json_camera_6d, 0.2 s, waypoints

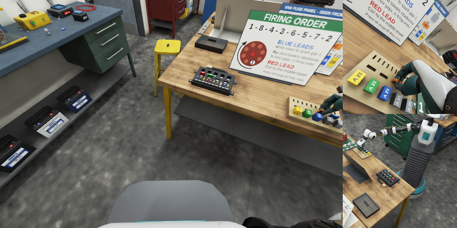R 699 -15 604, 0 59 81, 48 -71 52, 4, tips 15 38 124, 24 58 125, 7 58 125, -10 41 57, -21 40 52. Base. Camera 531, 0 -59 -81
{"arm": {"position": [0.699, -0.015, 0.604], "rotation": [-0.879, -0.382, 0.284, 0.476, -0.712, 0.516], "gripper": 0.004, "thumb": [0.015, 0.038, 0.124], "index": [0.024, 0.058, 0.125], "middle": [0.007, 0.058, 0.125], "ring": [-0.010, 0.041, 0.057], "little": [-0.021, 0.040, 0.052]}, "base": [0.000, 0.000, 0.000]}

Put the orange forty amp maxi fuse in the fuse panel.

{"arm": {"position": [0.700, -0.021, 0.596], "rotation": [-0.880, -0.382, 0.284, 0.476, -0.712, 0.516], "gripper": 0.000, "thumb": [0.016, 0.052, 0.120], "index": [0.023, 0.051, 0.123], "middle": [0.006, 0.052, 0.123], "ring": [-0.010, 0.043, 0.056], "little": [-0.021, 0.041, 0.051]}, "base": [0.000, 0.000, 0.000]}
